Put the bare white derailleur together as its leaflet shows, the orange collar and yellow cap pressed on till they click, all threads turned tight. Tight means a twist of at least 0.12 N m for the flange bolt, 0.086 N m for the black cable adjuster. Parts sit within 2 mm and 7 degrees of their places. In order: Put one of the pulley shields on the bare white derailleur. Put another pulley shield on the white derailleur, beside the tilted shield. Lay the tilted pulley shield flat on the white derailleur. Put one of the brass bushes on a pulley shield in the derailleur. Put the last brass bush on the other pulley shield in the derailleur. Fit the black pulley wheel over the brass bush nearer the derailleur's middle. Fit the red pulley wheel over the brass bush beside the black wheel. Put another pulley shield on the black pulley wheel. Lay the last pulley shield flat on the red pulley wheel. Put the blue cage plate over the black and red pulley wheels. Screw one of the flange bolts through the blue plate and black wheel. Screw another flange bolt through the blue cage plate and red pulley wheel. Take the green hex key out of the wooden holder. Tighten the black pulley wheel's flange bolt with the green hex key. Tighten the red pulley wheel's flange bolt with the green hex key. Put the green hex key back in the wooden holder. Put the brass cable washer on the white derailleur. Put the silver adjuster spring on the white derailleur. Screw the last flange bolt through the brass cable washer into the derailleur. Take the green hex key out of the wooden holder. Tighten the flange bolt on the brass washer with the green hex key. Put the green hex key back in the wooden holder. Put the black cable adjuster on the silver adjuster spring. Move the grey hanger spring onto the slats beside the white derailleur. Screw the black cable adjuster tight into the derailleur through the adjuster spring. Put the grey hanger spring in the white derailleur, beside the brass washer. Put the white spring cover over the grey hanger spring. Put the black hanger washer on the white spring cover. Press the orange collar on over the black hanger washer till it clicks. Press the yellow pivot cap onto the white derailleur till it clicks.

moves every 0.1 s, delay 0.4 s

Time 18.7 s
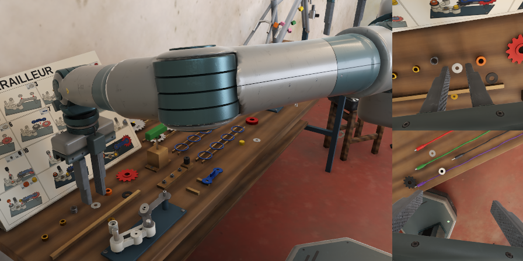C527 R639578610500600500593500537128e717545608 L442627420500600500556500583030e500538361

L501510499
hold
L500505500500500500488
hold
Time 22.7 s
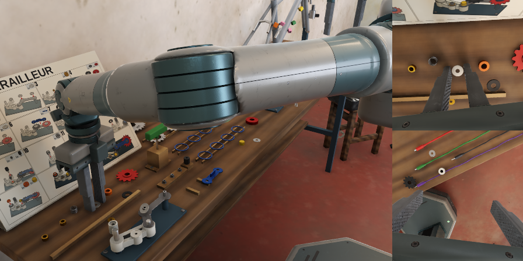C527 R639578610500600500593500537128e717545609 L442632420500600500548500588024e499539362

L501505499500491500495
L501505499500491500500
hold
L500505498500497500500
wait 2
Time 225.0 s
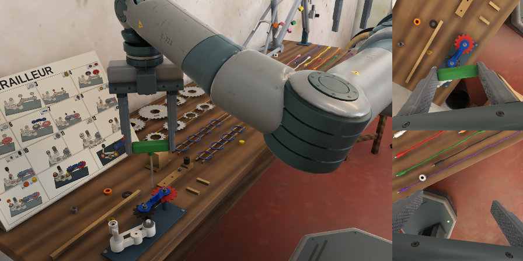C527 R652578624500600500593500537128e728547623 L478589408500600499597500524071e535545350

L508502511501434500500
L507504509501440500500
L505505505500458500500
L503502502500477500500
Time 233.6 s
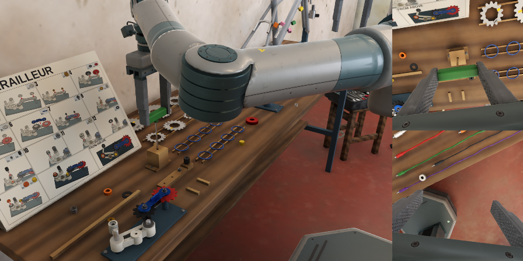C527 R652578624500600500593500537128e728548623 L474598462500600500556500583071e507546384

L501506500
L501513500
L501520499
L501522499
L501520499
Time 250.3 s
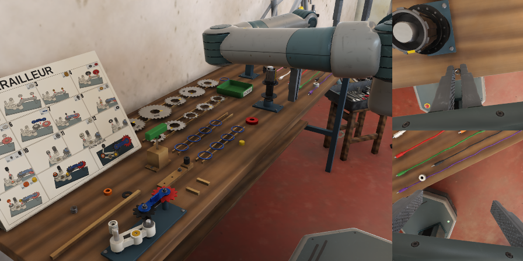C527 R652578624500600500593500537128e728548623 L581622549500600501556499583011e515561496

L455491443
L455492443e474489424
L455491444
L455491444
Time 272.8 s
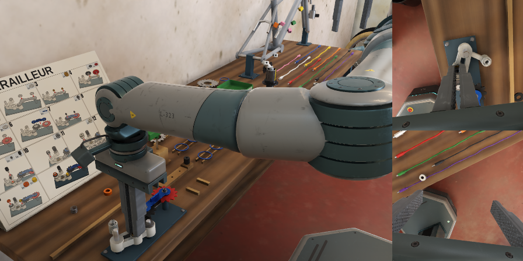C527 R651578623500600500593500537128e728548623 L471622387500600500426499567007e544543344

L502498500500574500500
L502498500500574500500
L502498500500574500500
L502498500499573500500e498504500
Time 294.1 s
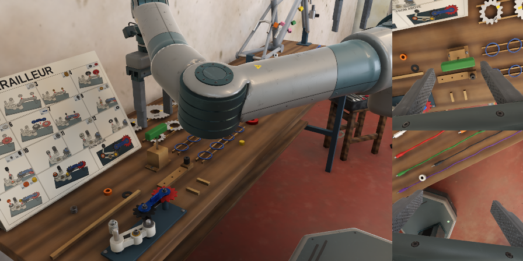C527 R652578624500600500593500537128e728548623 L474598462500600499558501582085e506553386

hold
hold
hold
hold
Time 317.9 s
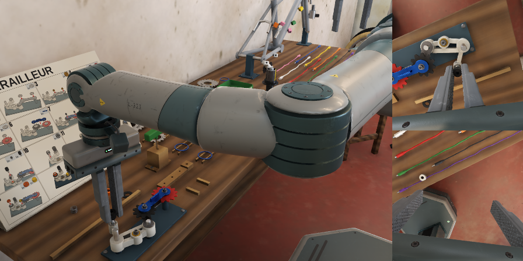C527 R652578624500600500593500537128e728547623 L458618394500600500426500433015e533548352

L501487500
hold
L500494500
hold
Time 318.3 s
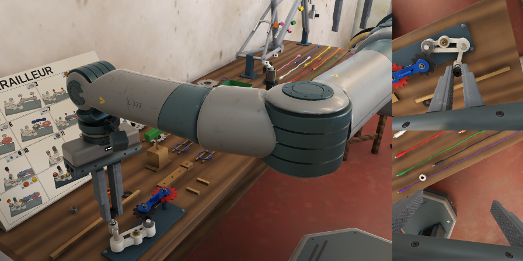C527 R651578624500600500593500537128e728547623 L458617394500600500426500433015e533548352

hold
hold
L501503500
L501506500
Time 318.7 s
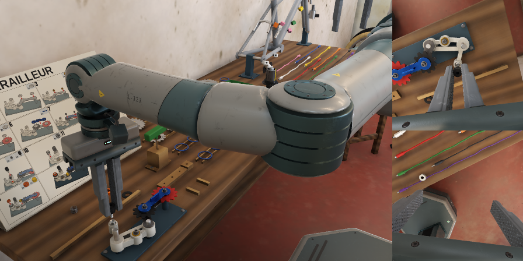C527 R652578624500600500593500537128e728547623 L458614394500600500426500433015e533548352

L501508500
L501507500
L501506499
L501507499
L501510499
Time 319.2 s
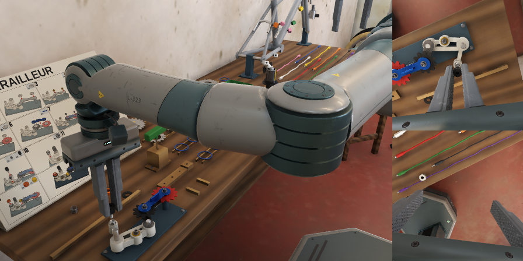C527 R652578624500600500593500537128e728547623 L458615394500600500426500433015e533548352

L501512499
hold
hold
hold
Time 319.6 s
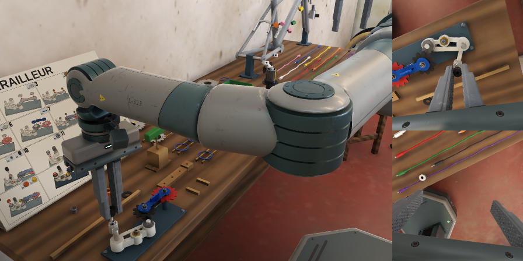C527 R652578624500600500593500537128e728547623 L458617394499600500426500433015e533548352

L500503499
L499500500
hold
hold
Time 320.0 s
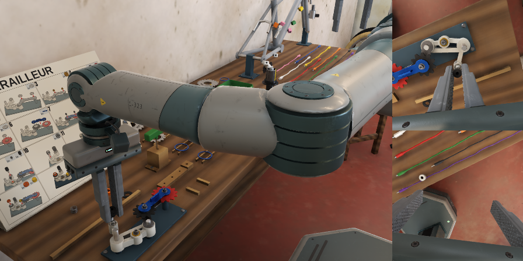C527 R652578624500600500593500537128e728547623 L458618394500600500426500433015e533548352

L500503499
L500505499
L500506499
hold
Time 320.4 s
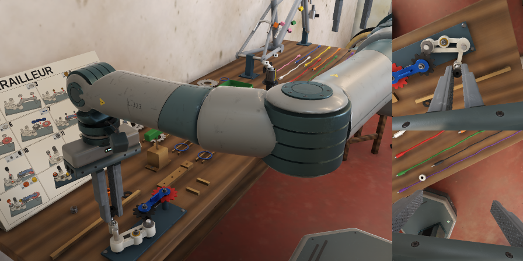C527 R652578624500600500593500537128e728547623 L458618394500600500426500433015e532548353

hold
L500503499
L500500499
L500499499
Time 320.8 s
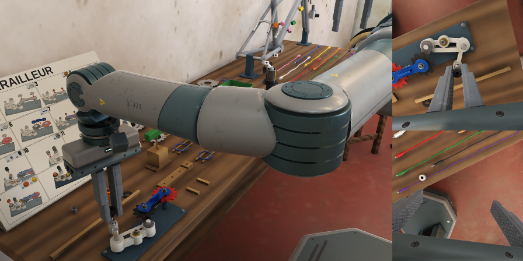C527 R652578624500600500593500537128e728547623 L458618394500600500426500433015e532548352

L500500499
L501503499
L501505500
L501506500
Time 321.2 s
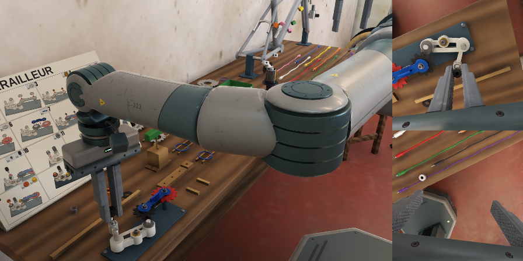C527 R652578624500600500593500537128e728547623 L458618394500600500426500433015e532548352

hold
hold
hold
hold
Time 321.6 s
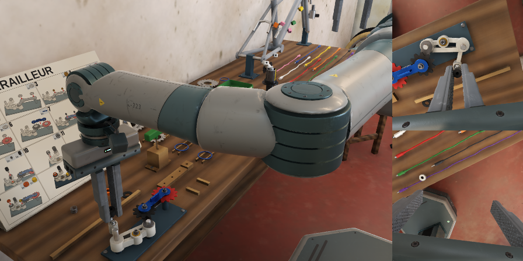C527 R652578624500600500593500537128e728547623 L458618394500600500426500433015e532548352

L500499499
L500494499
L500489499
L501485499
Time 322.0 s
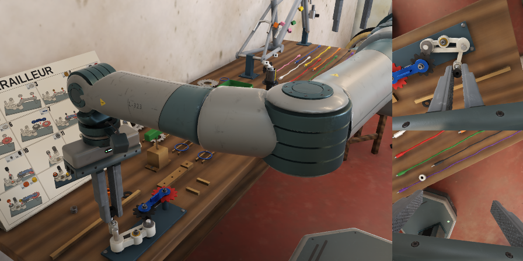C527 R652578624500600500593500537128e728547623 L458618394500600500426500433015e532548352

L502486499
hold
hold
hold
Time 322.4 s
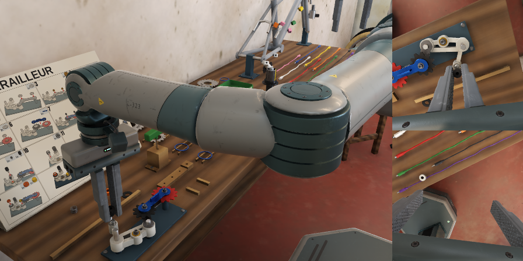C527 R651578624500600500593500537128e728547623 L458617394500600500426500433015e532548352

hold
L500501501
L500503503
L499505504
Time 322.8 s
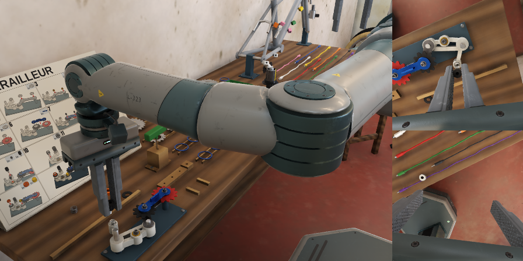C527 R652578624500600500593500537128e728547623 L458614394500600500426500433015e532548352

L499505504
L499505502
L500505501
L501505500
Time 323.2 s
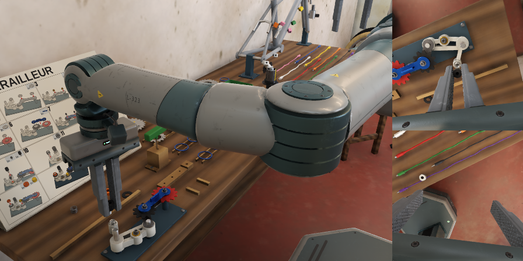C527 R652578624500600500593500537128e728547623 L458615394500600500426500433015e532548353

L501506500
L501507499
L501507499
L501505500
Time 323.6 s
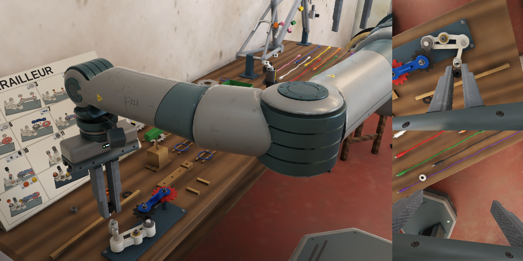C527 R651578624500600500593500537128e728547623 L457617395500600500426500433015e531548353

L501502500
hold
hold
L501500500500500500490
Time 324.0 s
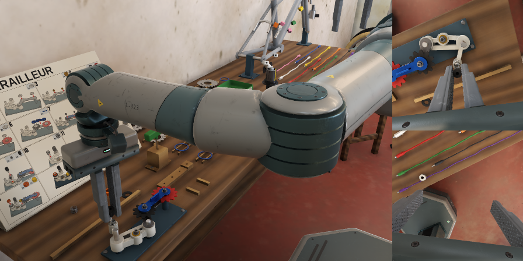C527 R652578624500600500593500537128e728547623 L457619395500600500426500433015e531549353

hold
hold
hold
L501500500500512500500
L501500500500534500500
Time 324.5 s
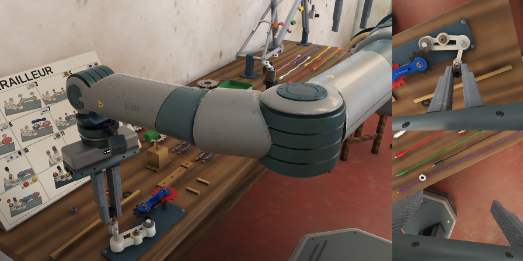C527 R652578624500600500593500537128e728547623 L457620395500600500426500433015e531549353

L501500500500556500500
L501500500500568500500
L501500500500573500500
L501500499500574500500
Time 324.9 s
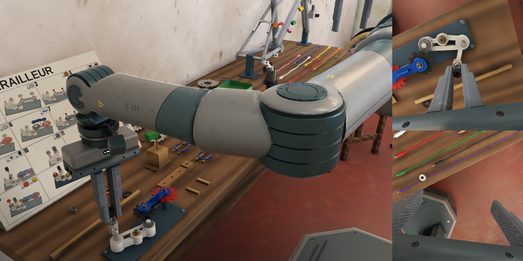C527 R652578624500600500593500537128e728547623 L457620395500600500418500442015e531549353

L501500499500574500500
L501499499499573500500
L501499498499573500500
L501500498499573500500
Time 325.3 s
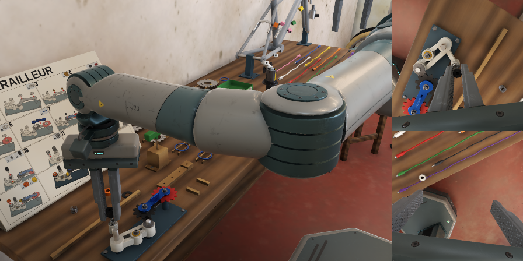C527 R652578624500600500593500537128e728547623 L457620395499600500402499517015e532549353

L501500499499574500500
L501500499499574500500
L501500498499574500500
L500500498499573500500
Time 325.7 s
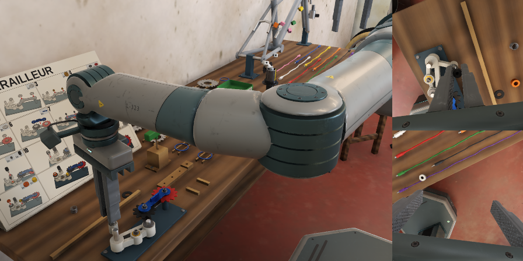C527 R652578624500600500593500537128e728547623 L457620395500600500438500579015e532549353

L500500497499573500500
L500500496499573501500
L499500496499573501500
L498500495499573502500
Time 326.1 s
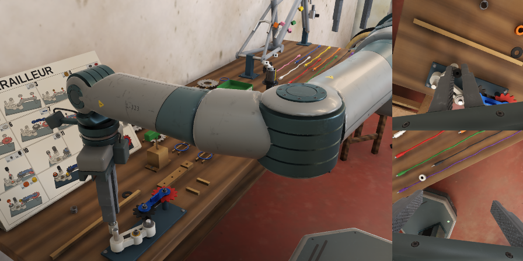C527 R652578624500600500593500537128e728547623 L457620396500600501528499596015e531549353

L497500495499573502500
L498501494499574502500e500497500
L498501495499574502500e500497500
L499500496499574501500e499498500
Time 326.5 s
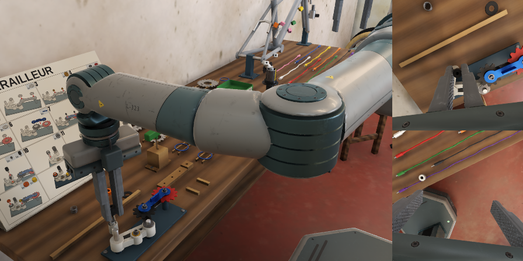C527 R652578624500600500593500537128e728547623 L458620396501600501590499544015e531550353

L500500497499573501500e499500500
L500500497499573501500
L500500497499573501500
L500500497499573501500
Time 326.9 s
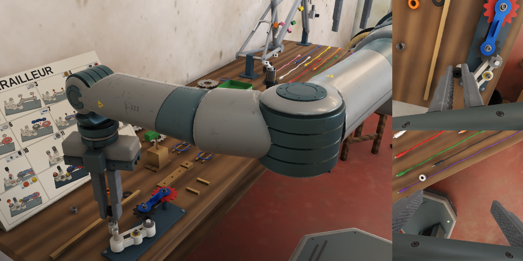C527 R652578624500600500593500537128e728547623 L457620396500600501596500473015e531549353

L500500497499573501500
L500500497499574501500
L500500497499561501500
L500500497499539500500
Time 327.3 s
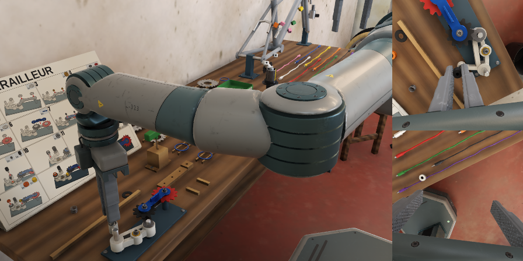C527 R652578624500600500593500537128e728547623 L457620396500600501544501410015e531549353

hold
hold
hold
hold
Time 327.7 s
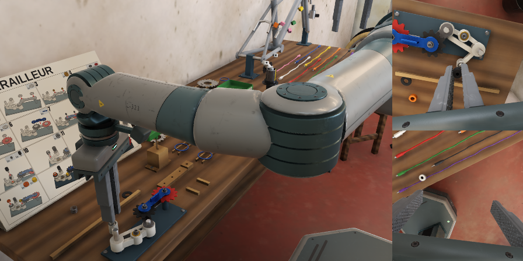C527 R652578624500600500593500537128e728547623 L458620396500600501469501405015e531549353

L499500497499500501510
L499500497499499501507
L500500499500496501500
L501499500500476500500
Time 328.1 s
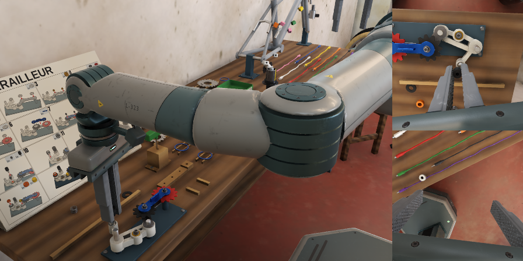C527 R652578624500600500593500537128e728547623 L458620396501600501460501408015e531549353

L501498500500454500500
L501498500500437500500
L501499500500430500500
L501500500500428500500
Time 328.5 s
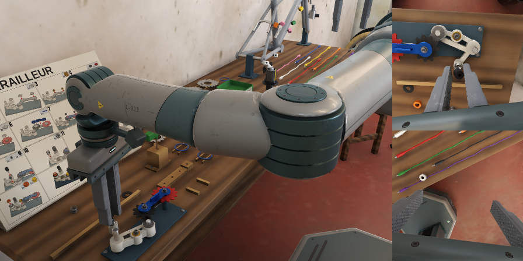C527 R651578623500600500593500537128e728547623 L457620395500600500463500407022e531549353

L501499500500427500500
L500499500500426500500
L500499500500426500500
L501499500500426500500
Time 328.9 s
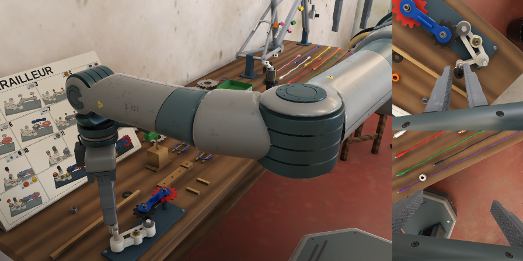C527 R651578624500600500593500537128e728547623 L457620395500600500529500404022e531549353

L501499499500427500500
L501499499500427500500
L501499500500427500500
L501499500500426500500
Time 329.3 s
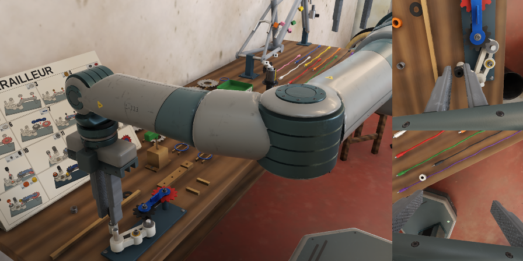C527 R652578624500600500593500537128e728547623 L457620395500600500595500468022e531549353

L501499500500427500500
L501499500500427500500
L501499500500427500500
L501499500500426500500
